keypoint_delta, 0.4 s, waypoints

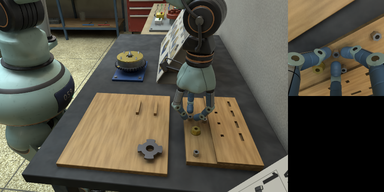R 117 348 420, -1 100 0, 92 1 38, 18, tips 0 -17 147, 15 8 146, -15 8 147. Base. Camera 1246, -2 57 82, 100 3 0

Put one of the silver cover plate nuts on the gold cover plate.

R501509500510499505489499496t500507500i496498500m506497500 B500500500
